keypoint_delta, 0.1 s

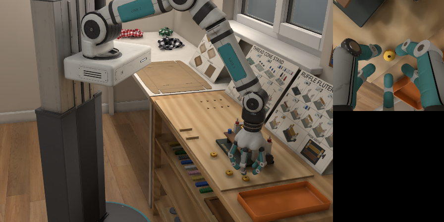R 299 731 1205, 0 100 1, 14 1 -99, 48, tips 0 -32 146, 30 -10 147, 19 26 147, -19 26 147, -30 -10 147. Base. Camera 792, 1 40 92, 100 -3 0

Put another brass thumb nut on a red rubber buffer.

R498510496495501502507500495t500500500i500500500m501500500r500500500l500500500 B500500500
